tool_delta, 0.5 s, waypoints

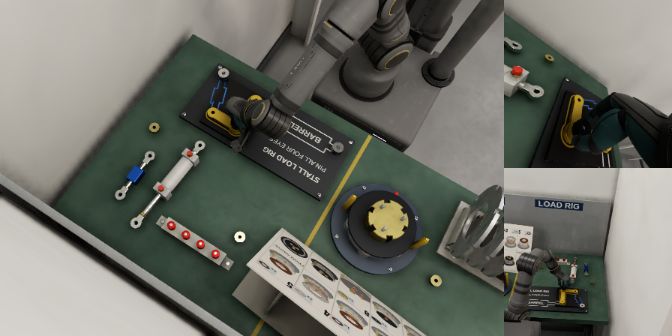R 5 1004 474, 0 100 0, -54 0 84, 18, tips 14 18 104, 12 60 105, 5 37 59. Base. Camera 1066, 4 94 33, 100 -4 0

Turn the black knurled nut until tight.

R500500499500500499488t483509500i516492500m500500499 B501501500
